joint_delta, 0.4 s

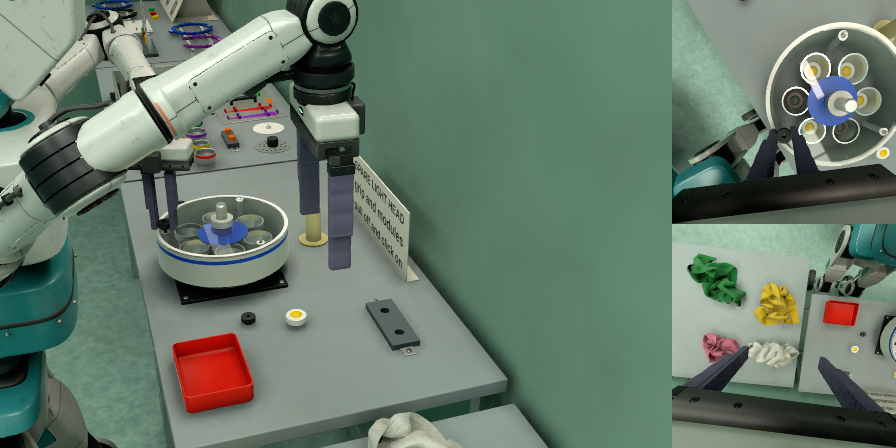R joints 145 44 -126 58 -61 115 -172, 462 -423 404, 0 0 -100, 0 100 0, 128. L joints 115 53 -105 137 -76 82 152, 302 182 128, 0 -1 -100, 95 -33 1, 25. Torso joints 365. Camera 246 -1251 866, 24 85 -47, 96 -27 0

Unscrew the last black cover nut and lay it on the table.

R500500500501500500500500 L505500504499508504526490
